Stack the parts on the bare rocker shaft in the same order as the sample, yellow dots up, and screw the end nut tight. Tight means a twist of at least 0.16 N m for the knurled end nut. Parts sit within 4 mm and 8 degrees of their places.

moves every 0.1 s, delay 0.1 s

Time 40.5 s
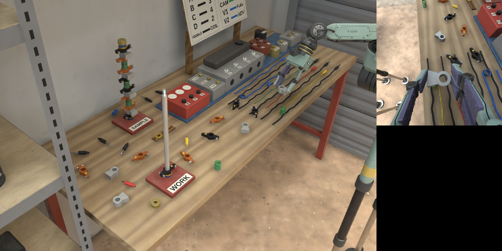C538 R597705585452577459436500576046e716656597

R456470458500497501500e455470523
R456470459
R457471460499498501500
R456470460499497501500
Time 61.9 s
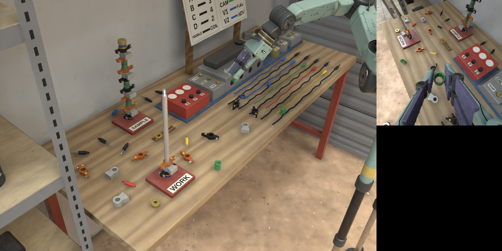C538 R542674556439577481471500596021e658630612

R458471454500507500500e427500484
R457471453500506500500e428499477
R458471453500506501500e431497470
R458471453500506501500e433499464
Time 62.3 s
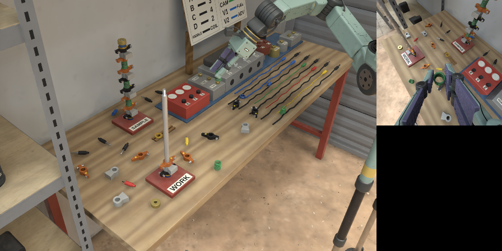C538 R525662537438577487480500598021e629630605

R460473453500505501500e439499459
R460474452500505501500e442500453
R461474452500505501500e450493448
R461473451500505501500e453496443
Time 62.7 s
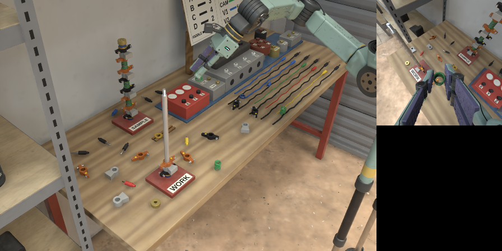C538 R508651518437577492488500599021e602629589

R461475451501505501500e459495439
R461477450501505501500e463497433
R466480454500505501500e470498435
R475488464500506501500e481499447
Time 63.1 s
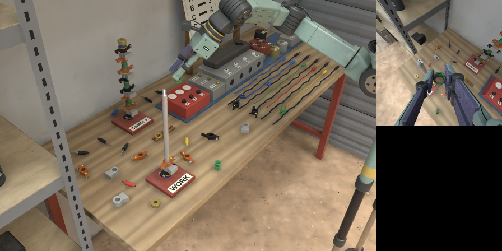C538 R491640497437577497495500600021e584627563

R484494479500505501500
R492497491501503502500
hold
R500501502500500501500
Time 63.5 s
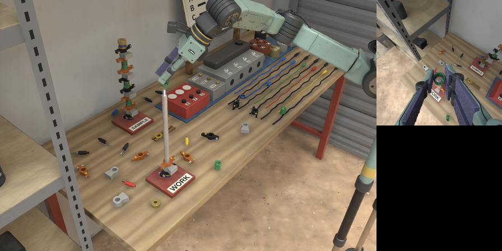C538 R484637486436577501502500600021e579626546

hold
R499507501
R498518501
R498526501
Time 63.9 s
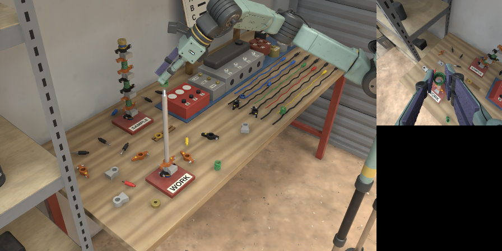C538 R484637486436577501502500600021e579626547

R499527501
R500531500
R500543500
R500555500
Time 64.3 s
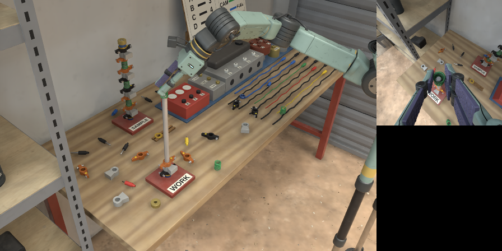C538 R484649487436577501502500600021e578632551

R500558501
R500557501
R500557501
R500558500
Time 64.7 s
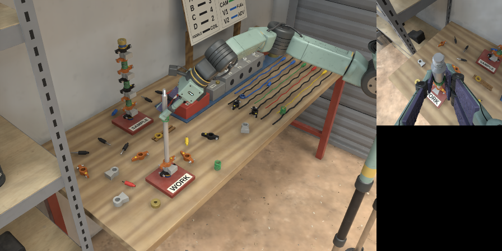C538 R484671487436576501502500600022e577642557

R500557500
R500557500
R500557501
R500550501
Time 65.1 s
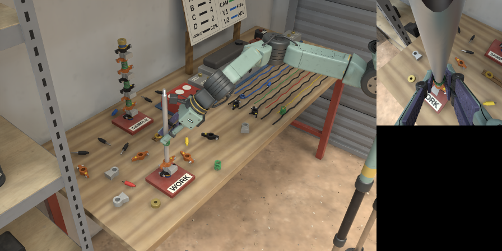C538 R484695486436577501502500600021e576653559

R501534500
R500516500
R500506500
hold
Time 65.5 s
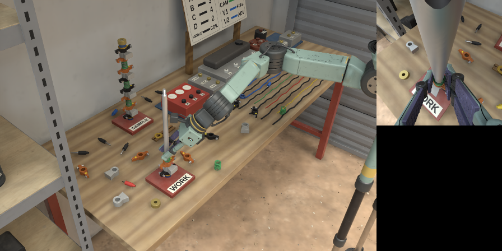C538 R484710487436577501502500600021e575661560

hold
R500500500500500500521
hold
hold
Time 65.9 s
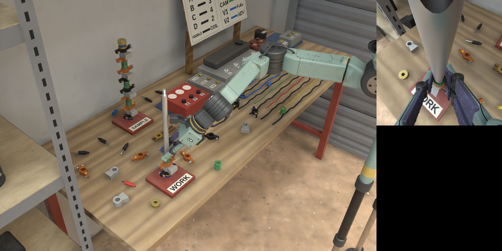C538 R484710487436577501502500600023e575661560

hold
hold
hold
R501498500
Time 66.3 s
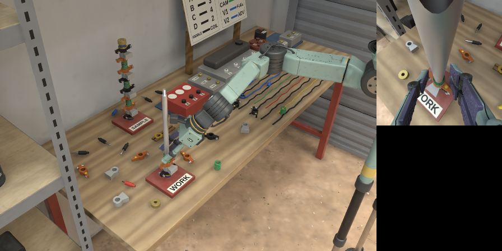C538 R484710487436577501502500600042e575661560

R507490500
R515482501500499500500
R528482506500497500500
R535489514501494500500
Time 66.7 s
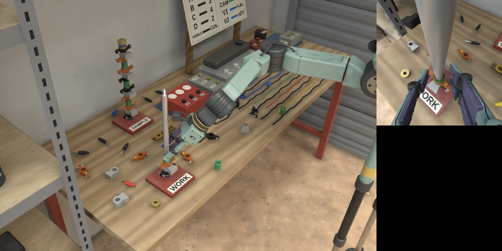C538 R486707487436577500501500600042e576659561

R516500529501489500500
R491507543502485500500
R469512547502483499500
R461513540501484500500
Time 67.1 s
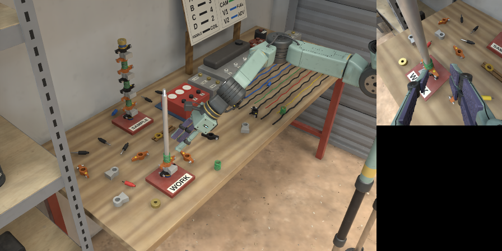C538 R493705497436576493487498599042e584659576

R454514531501487501500
R451516524502489502500
R449520515502490501500
R451523508502492501500
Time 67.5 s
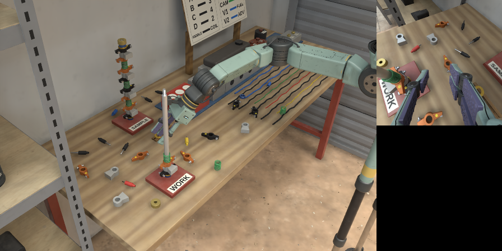C538 R475711511438576482468496595042e585664577

R462525502502493501500
R477523499502495501500
R490514499
hold
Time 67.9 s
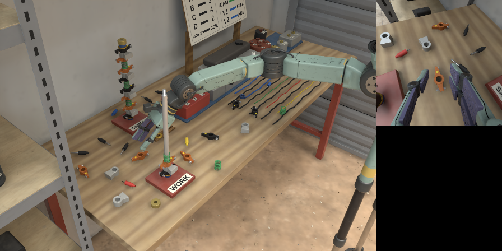C538 R459720513440577477458494591042e578670565

hold
hold
R499513499500500501500
R499525499500499501500
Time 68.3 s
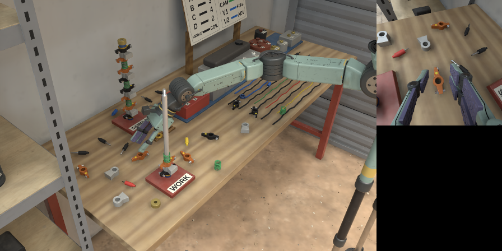C538 R458722513440577477458493590042e578671564

R500528499
R500519500
R500510500
hold
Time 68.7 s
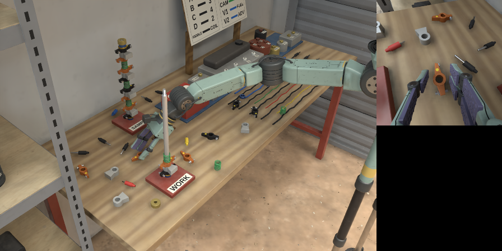C538 R458731513439576477457493590042e578676563

hold
hold
R500500500500500500482
hold
hold
